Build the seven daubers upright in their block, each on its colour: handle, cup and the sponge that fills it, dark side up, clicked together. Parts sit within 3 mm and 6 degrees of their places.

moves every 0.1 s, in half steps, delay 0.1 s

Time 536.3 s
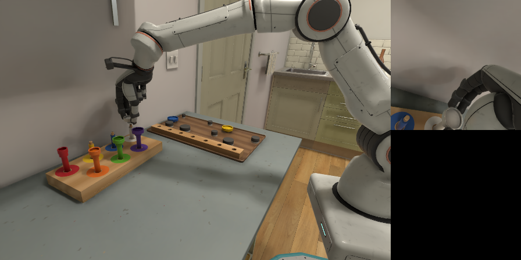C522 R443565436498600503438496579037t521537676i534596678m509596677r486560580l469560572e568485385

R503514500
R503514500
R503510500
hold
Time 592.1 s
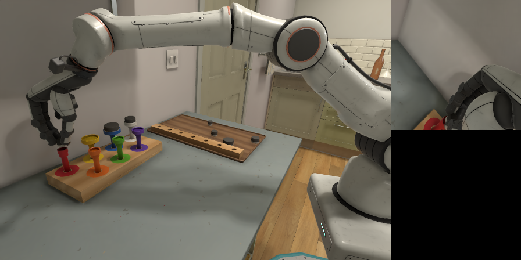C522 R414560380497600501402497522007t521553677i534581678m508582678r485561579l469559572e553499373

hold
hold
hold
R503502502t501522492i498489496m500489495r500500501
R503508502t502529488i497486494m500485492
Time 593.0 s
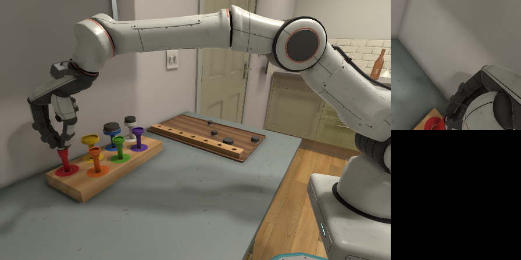C522 R413564380497600501402497522006t521554676i534580677m509581678r486561580l469559573e552499373

R504556501500500500500
R506572499t503531488i497486495r500500499
R506574499
R506570499
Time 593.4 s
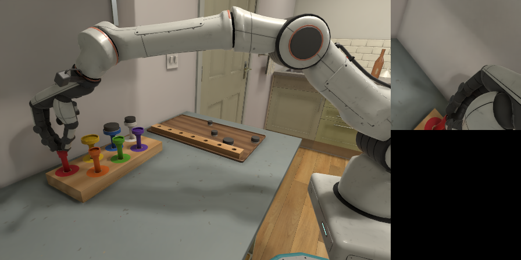C522 R413565381493600502403493521005t522554676i534580677m509581676r486561580l469559573e553498373

R506550499
R506526499
R506506499
R504490501
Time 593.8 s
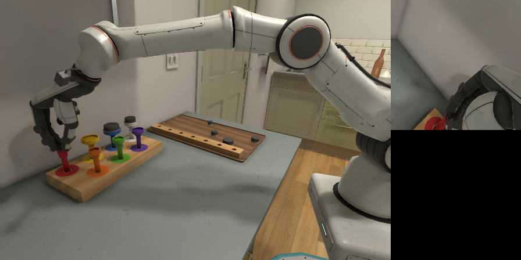C522 R413565381495600501403494522005t522554676i534581678m509582677r486561579l469559572e553499373

R503486500
hold
hold
hold
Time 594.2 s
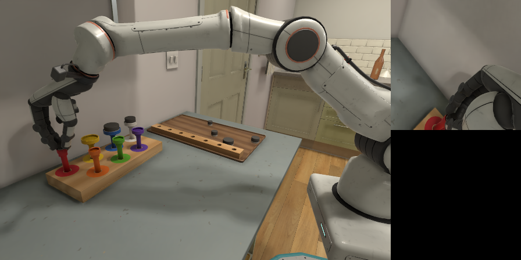C522 R413564381497600501402497522006t522554676i534581678m509582678r486561579l469559572e552499373

hold
hold
R503502502t501516495i498493498m499492497
R503506502t500500499i500499500m500499500
Rt500499500i500501500m500501500
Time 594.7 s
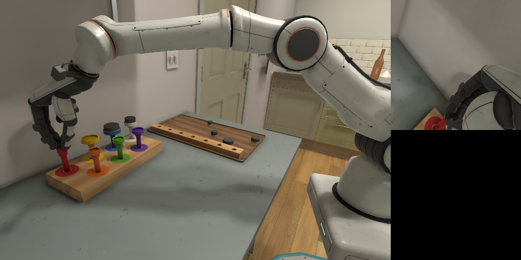C522 R413564381497600501402496522006t522554676i534581678m509582678r486561579l469559572e553499373

R502500501t500499500i500502500m500502500
R499498502t500499500i500503500m500503500
Rt500498500i500503500m500503500
R498498503t500491500i500509500m500509500r500498505l501498503
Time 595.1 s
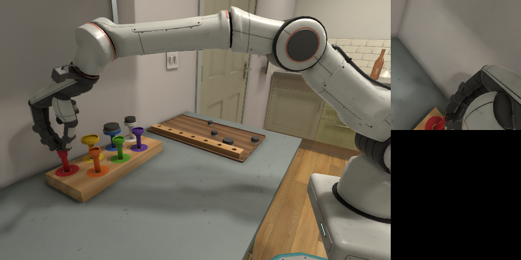C522 R413565381497600501402497522011t522551677i534584678m509584678r486561579l469559572e552499373

R498498503t500486500i500514499m500516500l501496505
R498498503t500483500i499518500m500518500r500498510l501497508
R502496501t500487500i499512500m500511500r500498507l500499504
R507482501t500492500i500505500m500504500r500500505l500500502
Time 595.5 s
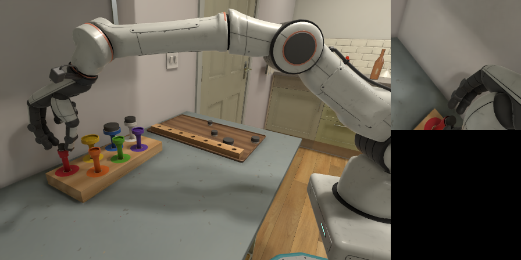C522 R412565381497600501402497522039t521538677i534598678m509599678r486559585l469556578e551501373

R520466500m500499500r500500503l501500502
R550462498m500499500r500500503l501499504
R579468496500502500500
R601478497r500499502
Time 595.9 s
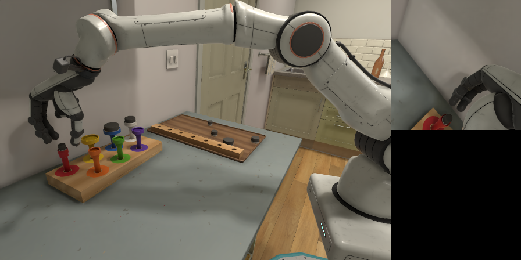C522 R417560381496600501402496522051t521530677i534603678m509603678r486558592l470555582e556495373

R608488501500502500500l500501502
R611496508500504497500
R610500512
R609504516500502497500
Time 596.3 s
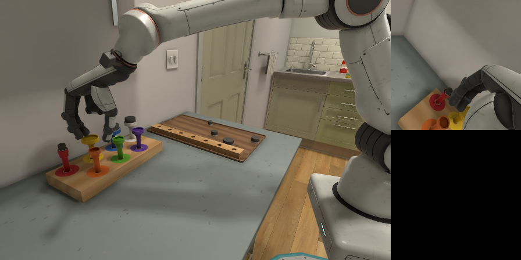C522 R439557381495600501403495524051t521530677i534603678m509603678r486557594l469556585e577477373

R609506519500504497500
R610508525
R608508531501504496500
R605510538500506497500
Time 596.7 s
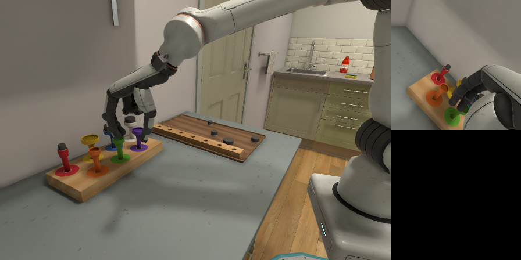C522 R462558385495600501404495526051t521530677i534603678m509603678r486557594l469556585e598468373

R602512541
R600514547501504496500
R596514552501504496500
R594516558500504497500
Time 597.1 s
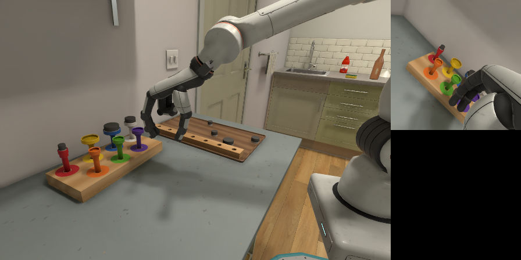C522 R484561394495600501404495529051t521530677i534603678m509603678r486557594l469556585e617464372

R590518563500504497500
R587520568500504497500
R584520571501504496500
R581522576501504496500
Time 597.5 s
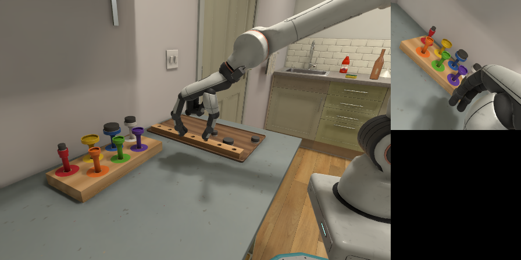C522 R504565407495600501405495532051t521530677i534603678m509603678r486557594l469556585e630464368

R575522579500504497500
R570526583501504498500
R568528586501504498500
R565532586
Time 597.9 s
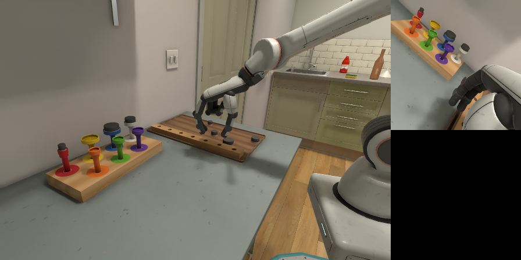C522 R520570423495600501406495535051t521530677i534603678m509603678r486557594l469556585e634465364

R559532587502502497500
R551534575502502497500
R537532559
R524528541501502498500
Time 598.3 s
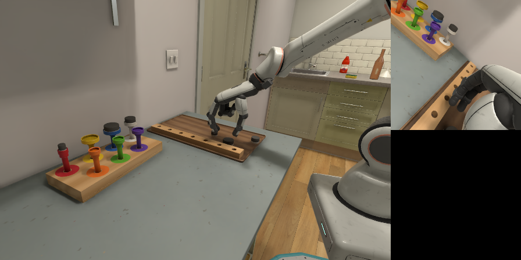C522 R533577441496600501407496536051t521530677i534603678m509603678r486557594l469556585e628464366

R513520525
R506510512
hold
hold
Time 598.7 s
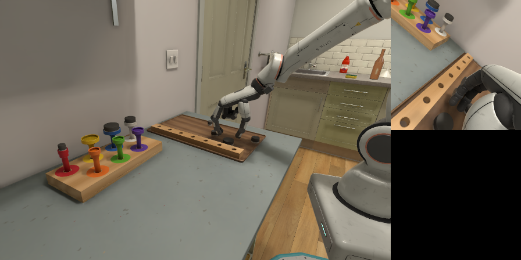C522 R536582447496600501407496537051t521530677i534603678m509603678r486557594l469556585e624464370

hold
hold
hold
R500500497
hold
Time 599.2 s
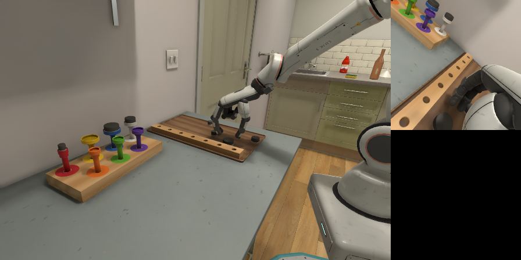C522 R536582447497600501407496537051t521530677i534603678m509603678r486557594l469556585e624464370

hold
hold
R502508497
R502518494
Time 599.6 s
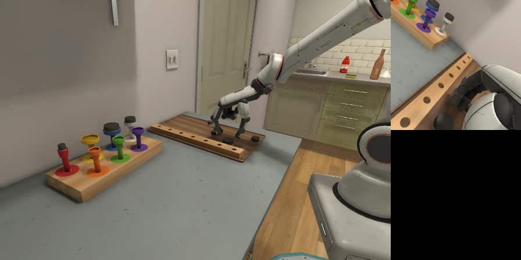C522 R536582447497600501407496537051t521530677i534603678m509603678r486557594l469556585e624464369

R502524494
R500522497
R500518500
R500512500
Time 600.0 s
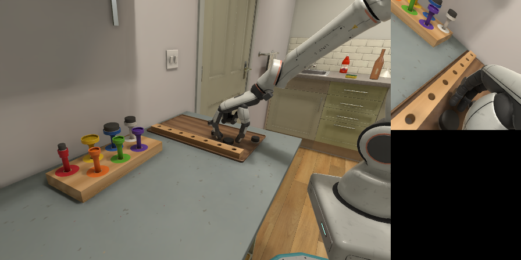C522 R536587446497600501407497537051t521530677i534603678m509603678r486557594l469556585e623464371

hold
R501500498
hold
hold
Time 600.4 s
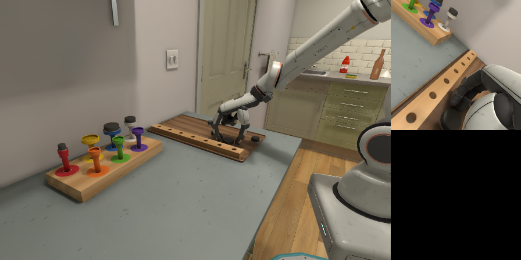C522 R536588446497600501407496537051t521530677i534603678m509603678r486557594l469556585e622464372

R500500500t500503500i500498500m500497500
R500502500t500509500i500493500m500492500
Rt500512500i500489500m500488500
Rt500511500i500489500m500489500
Rt500502499i499501500m500499499l501500499
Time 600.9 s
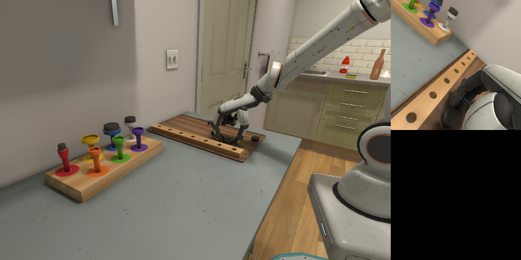C522 R536588446497600501407496537038t521537677i534596678m509596678r486557594l469556585e622464372

Rt501508497i499500499m499498498r500501497l501500497
Rt501514496i499498499m499496497r500500496l501500496
R500498500i499495499r500500496
R495484496t501513497i499493498m500492497r500500496l501501496
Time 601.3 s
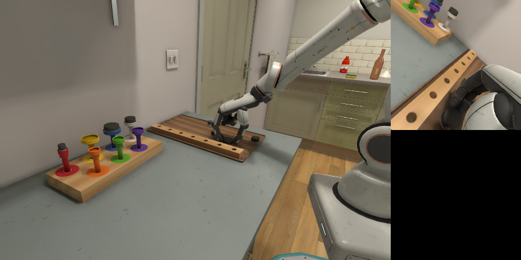C522 R536588446497600501407496537036t522539676i534596678m509596678r486557591l470556582e622464372

R487466490r500500496
R467450474t500513497r500500496l501501497
R446442458r500501496l500501497
R430446450
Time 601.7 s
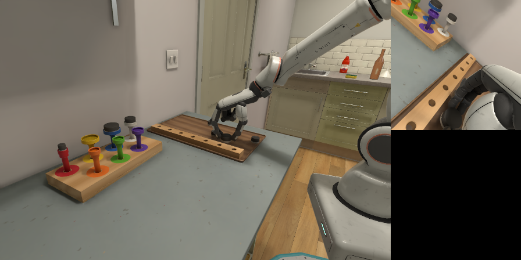C522 R533582443497600501407496537034t522539676i533595677m509595677r486557587l470557578e625464369

R421452446500498500500r499501496l500501497
R415458444
R412462444r499501497l500501497
R409466447499498502500
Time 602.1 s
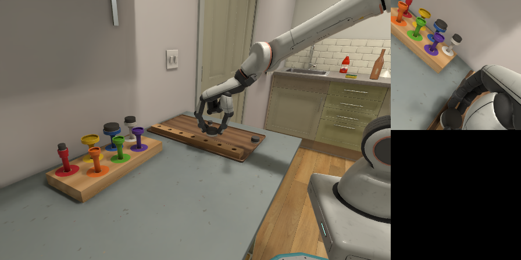C522 R516572432497600502407497536034t521539676i533595677m509595677r486558582l470558575e626464369

R408470449r500502498l500501498
R405474449
R403476452498498503500
R402480457r499502499
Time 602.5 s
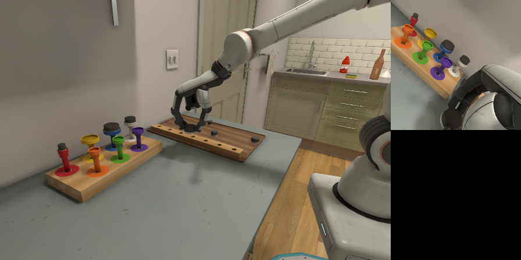C522 R496565420498600502406497535034t521539676i533595677m509595677r486559580l469559572e618464373

R402480459
R401482461499498502500
R400484465
R398488469500498503500
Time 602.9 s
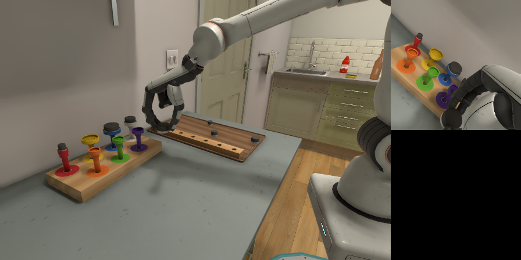C522 R475561411498600501406498534034t521539676i533595677m509595677r485561579l469560572e603466376

R397490470
R397490473499498504500
R396492477
R398496481
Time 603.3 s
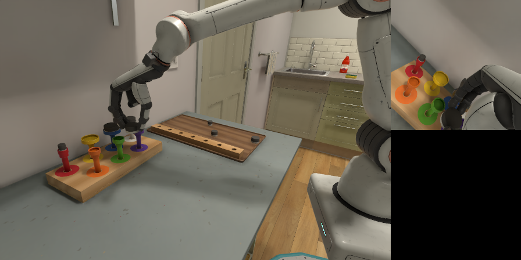C522 R452559403498600502406497533034t521539676i533595677m509595677r485561579l469560572e585473378

R402500482
R413504488500498503500
R429508493
R454510497
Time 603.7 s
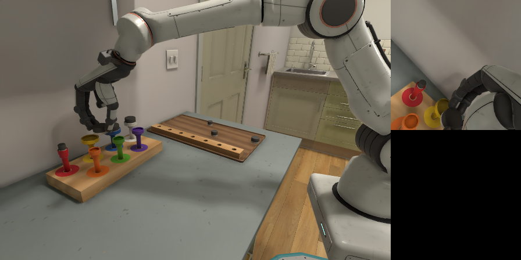C522 R430558399498600502405498532034t521539676i533595677m509595677r485561579l469560572e567485378

R474512500
hold
hold
R503498502
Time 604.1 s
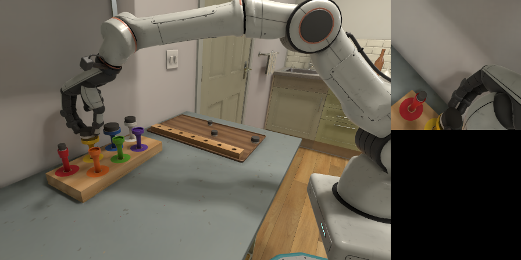C522 R423561398497600502405497532034t521539676i533595677m509595677r485561579l469560572e560490378

hold
hold
hold
R503496502
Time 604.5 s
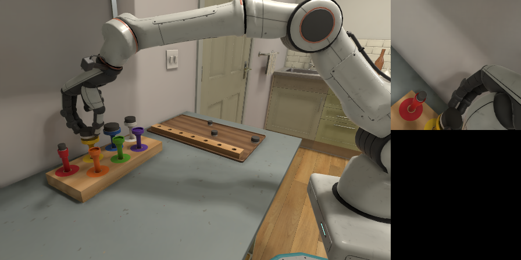C522 R423561398497600502405496532035t521539676i533595677m509595677r485561579l469560572e561490378

R505496504
hold
hold
hold
R502502504t501522494i499490498m500489497r500500501l501499501
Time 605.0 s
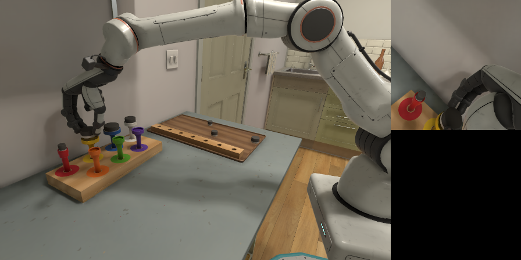C522 R423561399497600502405496532035t521539676i533595677m509595677r485561579l469560572e561490378

R501506506t502529491i499486497m500485495
R502512504
R503518502t502530491m499484495r500501499
R504530501l500501499
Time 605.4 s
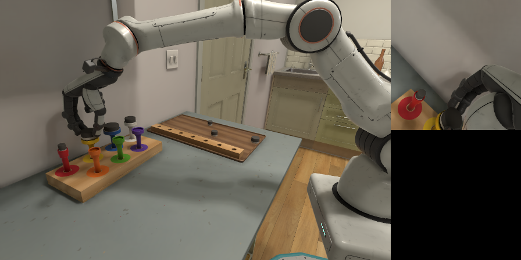C522 R423563399497600502405496532034t521540676i535594678m509595678r486561580l469559573e560490379

R502540501
R503556500
R504570501
R506572499
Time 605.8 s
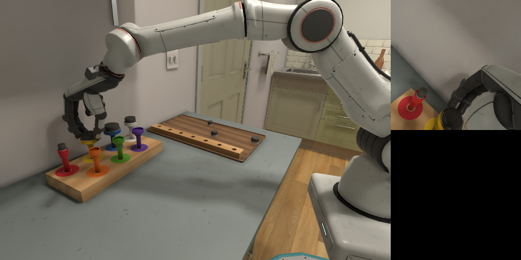C522 R423565399494600502405494532033t520540676i534594678m508595677r486561579l468560572e560490379

R506568499
R504550501
R504528501
R504506501
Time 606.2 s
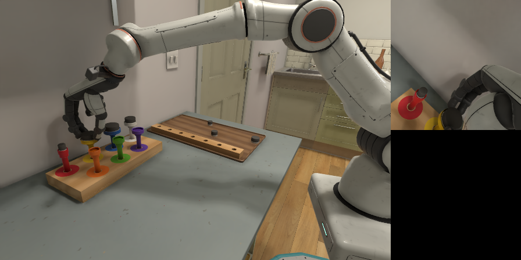C522 R423565399495600502405494532033t520540676i534594678m508595677r486561579l468560572e560490379

R504490501
R504488501
hold
hold
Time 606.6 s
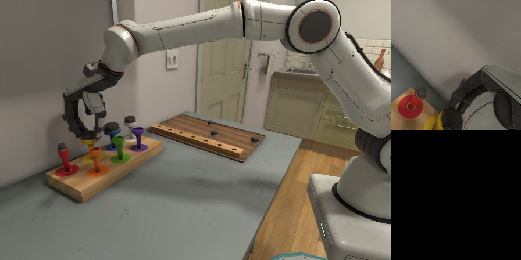C522 R423564399497600502405496532033t520540676i534594678m508595678r486561579l468560572e560491379

R503494500
hold
hold
R504504501t503524493i498489497m500487495
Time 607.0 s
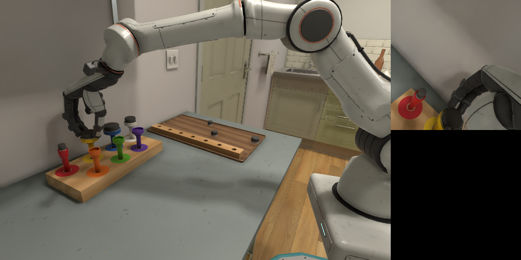C522 R423563399496600502405496532033t520540676i534594678m508595678r486561579l468560572e561490379

R504508501t501509498i499496499m500495498
Rt500499500i500501500m500501500
R502500501i500501500
Rt500499500i500502500m500502500
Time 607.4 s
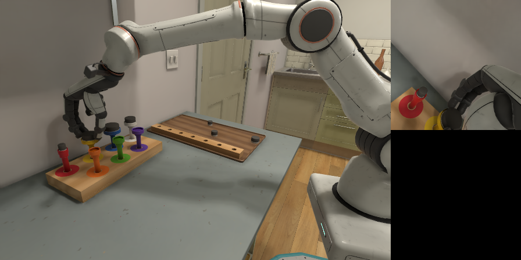C522 R423565399496600502405496532037t520538676i534596678m508596678r486561579l468560572e561490379

Rt500499500i500502500m500502500
R502498501t500495500i500505500m500505500r500499501l500499501
R502496501t500493500i500507500m500506500r500497504l501498505
R506482502t501494500i499504500m500504500r500498504l502496506
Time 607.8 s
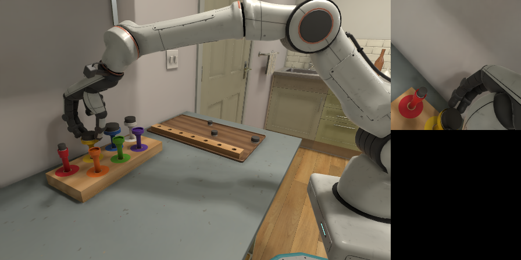C522 R423565399497600502405496532044t520535676i534600678m508600678r486561580l468559573e560491379

R519466505r500498509l501499506
R549462512r500500506l500499503
R578468520500502500500r500499504l500500502
R595478528500504500500r500500503l500500502
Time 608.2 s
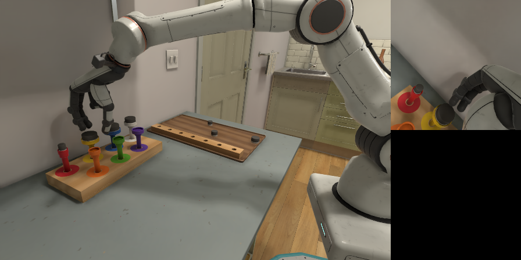C522 R430559401496600502405496532051t521530676i534603678m509603678r486558589l469557579e565486379

R602488531498504499500r500500503l501500502
R603498537498504499500r500500503l501500502
R602502541500504497500r500500503l501500502
R600506545500504497500r500499502l500500502
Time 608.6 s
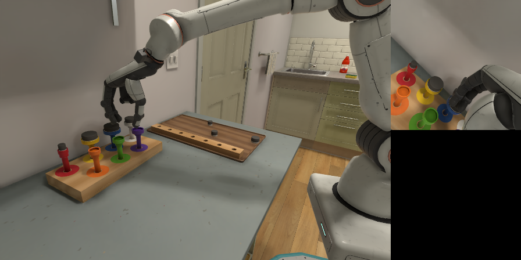C522 R451557409495600501406495535051t521530676i534602678m509603678r486558592l469556582e584474379

R597510551500504497500
R595512557500506497500l501499501
R591512558500506497500l501499501
R588514563500506497500l501499501
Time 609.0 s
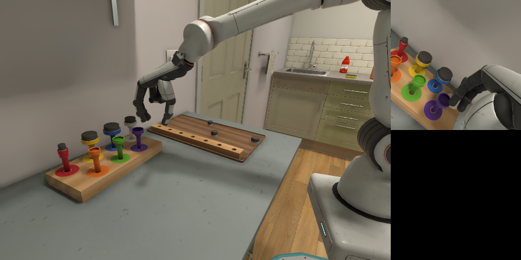C522 R472559420495600501408495538051t521530676i534602678m509603678r486557594l470556584e599468379

R584514568500506497500
R580516573500506497500
R578518576500506497500
R573522579501506498500
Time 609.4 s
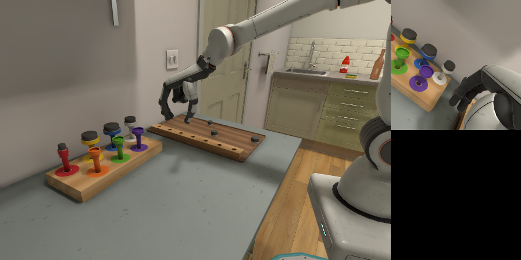C522 R489563435496600501409496542051t521530676i533602678m509603678r486557594l470555584e609466378

R566520582501506498500
R565522586
R561524588501504498500
R556526591501506498500
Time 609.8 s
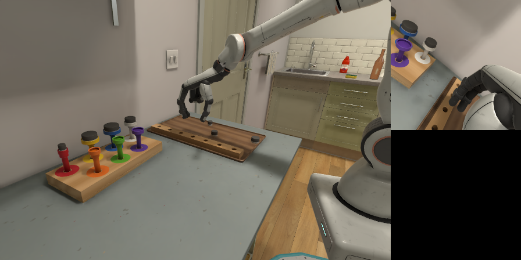C522 R503568453496600501411496545051t521530676i533602678m509603678r486557594l470555584e611465380

R550524592501506498500
R545526596501506498500
R540528595
R537530592503504500500
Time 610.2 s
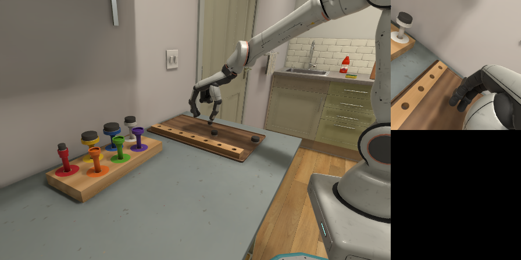C522 R513574474497600501413497549051t521530676i533602678m509603678r486557594l470555584e608467388

R533528591503504500500
R527524579
R519522563
R512516543503502500500
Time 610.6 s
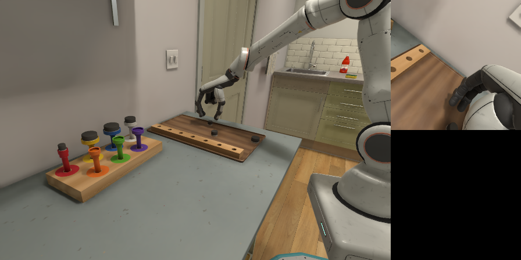C522 R519580492497600501413497550051t521530676i533602678m508603678r486557594l470555584e603472400

R506512525
R503504510
R502500501
hold
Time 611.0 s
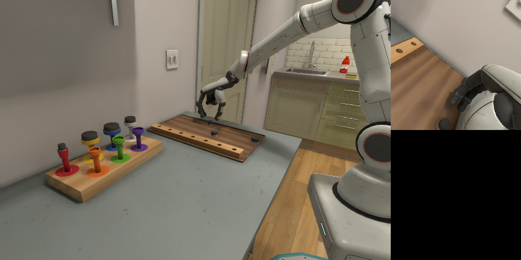C522 R520582498497600501414497551051t521530676i533602678m508603678r486557594l470555584e602474405

hold
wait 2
R501498496
R499498494
hold
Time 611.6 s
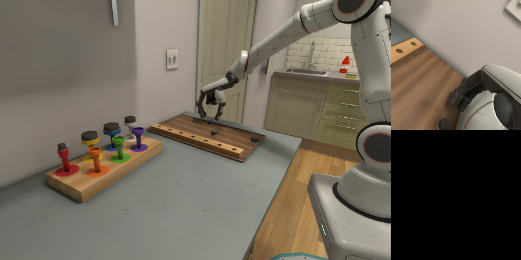C522 R520582497497600502414497551051t521530676i533602678m508603678r486557594l470555584e602474405

hold
hold
R505506496t500505500i500495500m500494500
R508514493t500510500i500490500m500489500
R506520495t500507499i500497500m500497499r500500499l500500499
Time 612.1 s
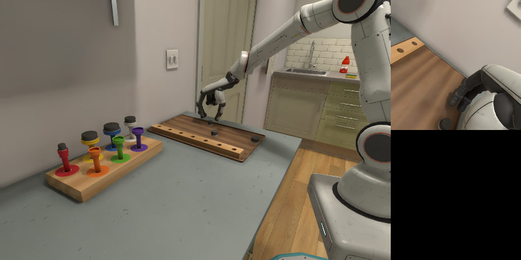C522 R521583497497600502414497551046t521533676i533600678m508600678r486557594l470555584e602474405

R502520497t500499500i500499500m500499499r499500500l500500501
R501518498t500502500i500497500m500497500r500500501
R501512498t500501500m500496500r500500501l500500501
Rt500503500m500496500
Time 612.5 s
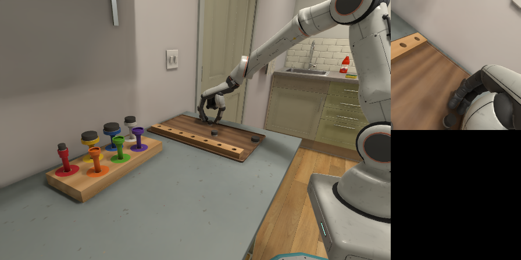C522 R521588497497600502414497551036t521537676i534595678m508595678r486557594l470555585e601474406

Rt500504499m500498499r500500499l501500499
Rt501514497i499494498m500494498r500500496l501501497
Rt500501500i500499500m501500500r500500499l501500500
Rt500501500i500498500m500499500r500500499l500500499
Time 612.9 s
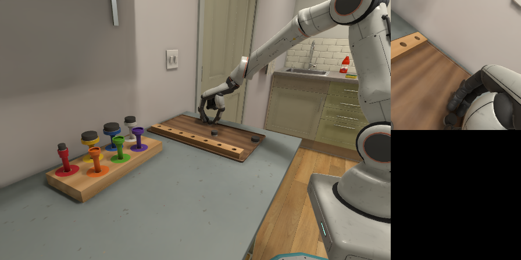C522 R521588497497600502414497551022t522546675i533589677m508589676r486557592l470556583e601474406

R501500498t499496502i501499501m500499501r500500502l500500502
R501502498t500500501i500497500m500497501l500500501
Rt500502501i500496500m500497501
Rt500504500i500496500m500496500
